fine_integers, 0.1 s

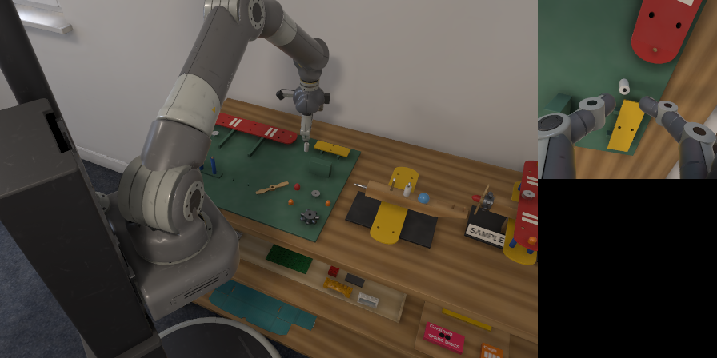R 651 340 851, 4 4 -100, 70 71 6, 28, tips 0 -27 176, 30 124 157, 0 25 178, -30 123 159. Base. Camera -50 -518 1636, 40 63 -67, 84 -55 -2
65135,33985,85053,11844,28811,841,2814,0,-2669,17604,3034,12445,15689,0,2475,17825,-3034,12290,15867,0,0,0

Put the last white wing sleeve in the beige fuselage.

65131,33935,85041,11860,28802,920,2833,0,-2660,17598,3034,12421,15723,0,2484,17819,-3034,12518,15672,1,1,0
